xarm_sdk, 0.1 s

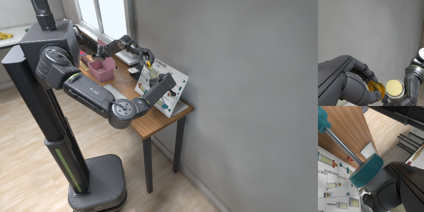R 529 -40 1129, 46 82 -34, -84 28 -47, 0, tips 13 31 101, 17 47 103, 4 35 98, -10 41 100, -23 54 91. L 488 27 1231, 11 -76 -64, -95 11 -30, 15, tips 13 -26 104, 20 -52 105, 5 -55 105, -8 -36 47, -18 -35 43. Base. Camera 283 -918 1725, 21 74 -64, 96 -27 0
right.set_servo_cartesian([529.0, -40.3, 1128.6, -125.6, 54.7, -59.7])
right.set_gripper_position(0)
right.move_thumb(13.4, 31.0, 101.3)
right.move_index(17.0, 46.8, 102.8)
right.move_middle(4.2, 34.8, 98.1)
right.move_ring(-10.3, 40.9, 100.4)
right.move_little(-23.3, 54.3, 90.9)
left.set_servo_cartesian([487.9, 26.8, 1231.1, -154.9, -45.0, -115.0])
left.set_gripper_position(154)
left.move_thumb(12.9, -26.1, 104.4)
left.move_index(19.7, -51.5, 104.9)
left.move_middle(5.4, -54.9, 105.0)
left.move_ring(-8.1, -35.8, 47.1)
left.move_little(-18.2, -35.3, 43.2)
base.move(0.0, 0.0, 0.0)

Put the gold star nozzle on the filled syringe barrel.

right.set_servo_cartesian([528.9, -40.6, 1129.0, -125.8, 54.6, -59.9])
right.move_thumb(13.4, 51.3, 92.7)
right.move_index(17.4, 38.2, 100.7)
right.move_middle(4.2, 32.9, 96.2)
right.move_ring(-9.8, 38.6, 99.2)
right.move_little(-23.0, 53.4, 90.9)
left.set_servo_cartesian([490.4, 6.2, 1237.1, -150.0, -44.3, -122.0])
left.set_gripper_position(1)
left.move_thumb(13.8, -35.6, 101.5)
left.move_index(19.2, -47.4, 104.2)
left.move_middle(5.3, -50.2, 103.2)
left.move_ring(-8.2, -35.1, 47.6)
left.move_little(-18.0, -35.3, 43.2)
base.move(-0.3, 0.1, 0.0)
